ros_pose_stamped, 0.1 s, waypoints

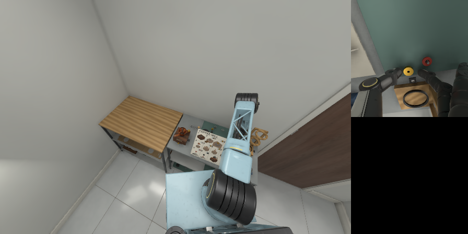R 556 -503 36, -4 -10 -99, 76 -65 3, 38, tips 0 -31 176, 30 120 161, 0 31 179, -30 125 157. Base. Camera 17 197 1187, 64 -5 -77, -8 -100 0
pose: {position: {x: 0.5557, y: -0.5028, z: 0.0359}, orientation: {x: 0.907, y: 0.417, z: -0.040, w: 0.035}}
gripper: {position: 0.0378}
thumb: {thumb_x: 0.0000, thumb_y: -0.0305, thumb_z: 0.1762}
index: {index_x: 0.0303, index_y: 0.1203, index_z: 0.1609}
middle: {middle_x: 0.0000, middle_y: 0.0306, middle_z: 0.1787}
ring: {ring_x: -0.0303, ring_y: 0.1247, ring_z: 0.1569}
base: {forward: 0.0000, left: 0.0000, turn_left: 0.000}

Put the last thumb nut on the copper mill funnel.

pose: {position: {x: 0.5557, y: -0.5026, z: 0.0351}, orientation: {x: 0.905, y: 0.421, z: -0.039, w: 0.041}}
gripper: {position: 0.0363}
thumb: {thumb_x: 0.0000, thumb_y: -0.0318, thumb_z: 0.1764}
index: {index_x: 0.0303, index_y: 0.1244, index_z: 0.1571}
middle: {middle_x: 0.0000, middle_y: 0.0285, middle_z: 0.1786}
ring: {ring_x: -0.0303, ring_y: 0.1251, ring_z: 0.1565}
base: {forward: -0.0001, left: 0.0000, turn_left: 0.000}
